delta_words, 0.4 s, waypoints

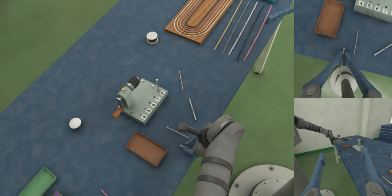R 389 687 677, -81 7 -58, -58 -9 81, 124. L 38 899 360, -38 90 21, 49 0 87, 0. Camera 918, -10 83 54, 99 12 0

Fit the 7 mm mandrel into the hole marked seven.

R right 0 L right 2 up 1 near 2 tipnear 1 open 15
